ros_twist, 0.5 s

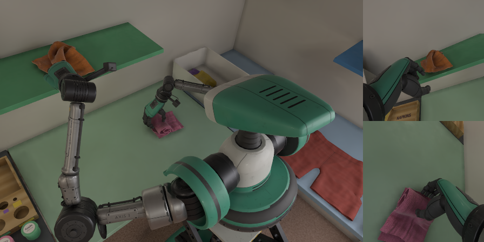R 543 -48 44, -6 -23 -97, 19 95 -23, 47, tips 15 16 125, 21 77 126, 4 77 126, -13 78 121, -28 80 110. L 518 309 470, 46 -22 -86, -89 -12 -45, 20, tips 15 -23 124, 15 -71 126, 6 -44 74, -10 -40 66, -21 -39 60. Base. Camera -160 515 1015, 48 -50 -72, -65 -76 9

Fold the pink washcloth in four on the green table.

right_twist: {linear: {x: 0.000, y: 0.000, z: -0.016}, angular: {x: 0.00, y: 0.00, z: 0.00}}
right_gripper: {position: 0.045}
right_thumb: {thumb_x: 0.000, thumb_y: 0.005, thumb_z: 0.000}
right_index: {index_x: 0.000, index_y: 0.000, index_z: 0.000}
right_middle: {middle_x: 0.000, middle_y: -0.002, middle_z: 0.000}
right_ring: {ring_x: 0.000, ring_y: -0.006, ring_z: -0.001}
right_little: {little_x: 0.000, little_y: 0.000, little_z: 0.000}
left_twist: {linear: {x: 0.000, y: 0.000, z: 0.000}, angular: {x: 0.00, y: 0.00, z: 0.00}}
left_gripper: {position: 0.020}
left_thumb: {thumb_x: 0.000, thumb_y: 0.000, thumb_z: 0.000}
left_index: {index_x: 0.000, index_y: 0.000, index_z: 0.000}
left_middle: {middle_x: 0.000, middle_y: 0.000, middle_z: 0.000}
left_ring: {ring_x: 0.000, ring_y: 0.000, ring_z: 0.000}
left_little: {little_x: 0.000, little_y: 0.000, little_z: 0.000}
cmd_vel: {linear: {x: 0.000, y: 0.000}, angular: {z: 0.000}}
